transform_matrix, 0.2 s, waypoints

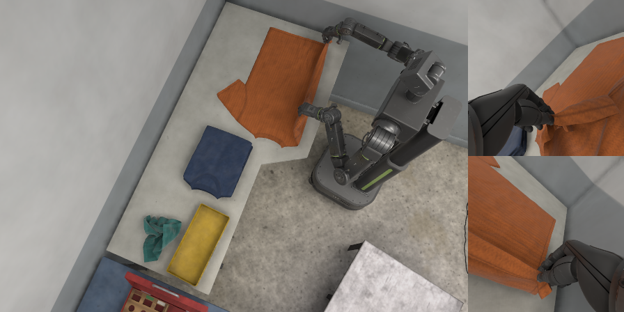R 539 -354 895, -9 0 -100, 100 0 -9, 0, tips 13 34 106, 18 45 106, 3 46 106, -11 38 102, -23 40 92. L 441 126 975, 30 -1 -96, -95 3 -30, 0, tips 12 -36 105, 19 -44 106, 4 -43 106, -10 -39 103, -24 -40 91. Base. Camera 284 954 2825, 17 -23 -96, -85 -53 -3
right matrix: -0.001 0.996 -0.094 0.539 1.000 0.001 0.000 -0.354 0.000 -0.094 -0.996 0.895; gripper: 0.000; thumb: 0.013 0.034 0.106; index: 0.018 0.045 0.106; middle: 0.003 0.046 0.106; ring: -0.011 0.038 0.102; little: -0.023 0.040 0.092
left matrix: -0.030 -0.955 0.296 0.441 -1.000 0.029 -0.008 0.126 -0.001 -0.296 -0.955 0.975; gripper: 0.000; thumb: 0.012 -0.036 0.105; index: 0.019 -0.044 0.106; middle: 0.004 -0.043 0.106; ring: -0.010 -0.039 0.103; little: -0.024 -0.040 0.091
base: 0.000 0.000 0.000

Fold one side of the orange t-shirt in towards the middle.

right matrix: -0.001 0.983 -0.182 0.557 1.000 0.000 -0.001 -0.351 -0.001 -0.182 -0.983 0.882; gripper: 0.001; thumb: 0.019 0.077 0.077; index: 0.015 0.020 0.092; middle: 0.004 0.032 0.098; little: -0.023 0.041 0.092
left matrix: -0.022 -0.972 0.235 0.492 -1.000 0.021 -0.006 0.135 0.001 -0.235 -0.972 0.950; thumb: 0.020 -0.080 0.077; index: 0.014 -0.017 0.091; middle: 0.004 -0.029 0.098; ring: -0.010 -0.038 0.103
